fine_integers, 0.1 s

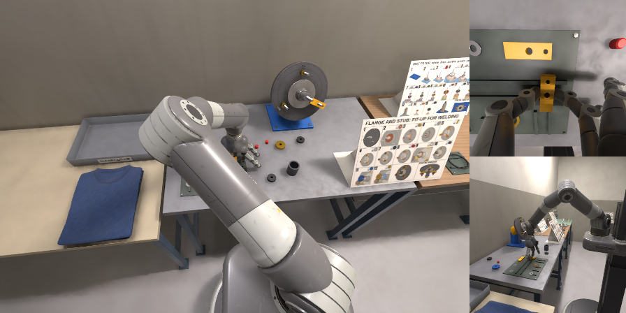R 574 157 891, 0 -1 -100, 6 -100 1, 20, tips 0 -24 175, 30 109 169, 0 19 177, -30 107 171. Base. Head 0 54. Camera 14 157 1694, 59 0 -81, 0 -100 0
57409,15698,89088,31349,971,-39,1960,0,-2390,17547,3034,10929,16923,0,1901,17743,-3034,10746,17068,0,0,0,-10,9401

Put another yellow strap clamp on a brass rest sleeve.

57416,15715,89274,31351,970,-35,519,0,-534,16800,3034,10515,17123,0,-775,16479,-3034,10818,16948,-6,0,-1,-8,9396
